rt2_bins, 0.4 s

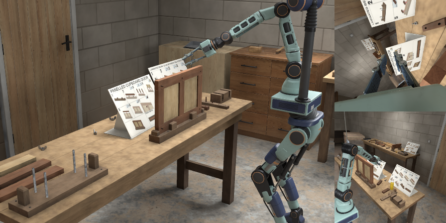R 605 310 355, 75 41 -52, -55 -5 -84, 28. Base. Camera -824 2538 905, 55 -77 -32, -82 -58 0

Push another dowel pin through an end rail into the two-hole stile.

0 123 70 80 105 180 118 204 128 128 128
